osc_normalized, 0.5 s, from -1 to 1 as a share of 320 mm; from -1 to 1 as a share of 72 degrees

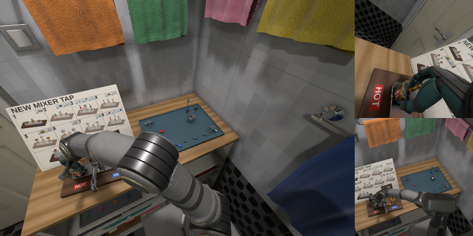R 446 369 78, 0 0 -100, 71 70 0, 46, tips 13 9 105, 20 68 105, 5 68 105. Base. Camera 13 123 623, 65 -32 -69, -45 -90 0

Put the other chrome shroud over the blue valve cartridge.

[0.028, -0.213, 0.205, 0.004, -0.004, -0.157, -0.52, 0.000, -0.022, 0.000, 0.000, 0.021, 0.000, 0.000, 0.024, 0.000, 0.000, 0.000, 0.000]
